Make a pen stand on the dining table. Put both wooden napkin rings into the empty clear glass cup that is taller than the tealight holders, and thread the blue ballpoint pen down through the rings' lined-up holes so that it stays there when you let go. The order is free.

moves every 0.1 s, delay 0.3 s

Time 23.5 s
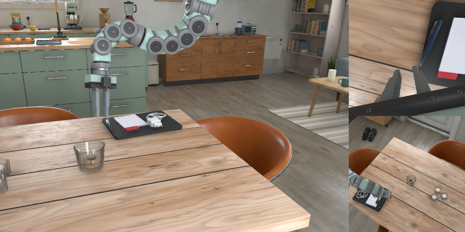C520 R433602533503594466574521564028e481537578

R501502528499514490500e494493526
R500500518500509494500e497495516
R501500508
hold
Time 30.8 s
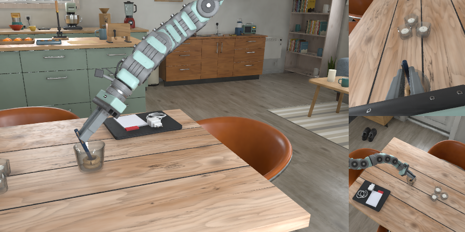C520 R433595460442572461444500583013e491532542

hold
hold
hold
hold
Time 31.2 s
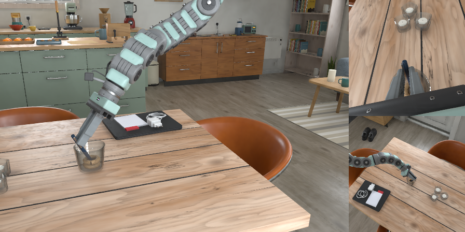C520 R432598460449579465444500583016e489530537

hold
hold
R503496501
R506491503
R509484507
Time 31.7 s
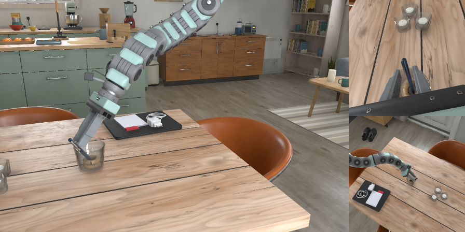C520 R432598460449579465444500583028e489530537

R512478511
R517471514
R520466515
R518465513
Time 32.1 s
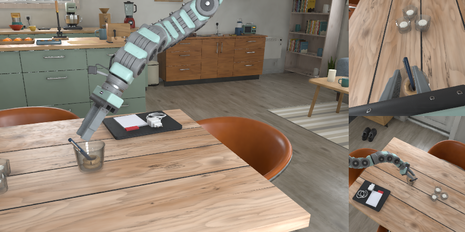C520 R435592462449578465444500583028e489529540

R515470512
R511479509e496487506
R506487506
R503494503
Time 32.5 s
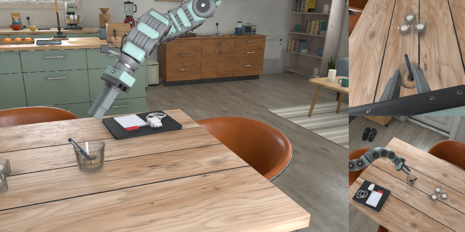C520 R443577467449578464444500583028e487523548

hold
R500501501
hold
hold
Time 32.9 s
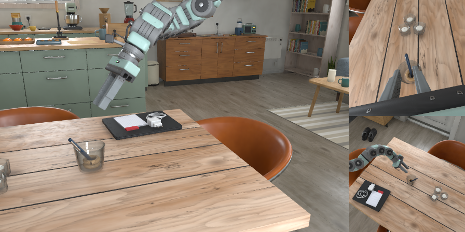C520 R446572469449578465444500583028e486519550

hold
hold
hold
hold
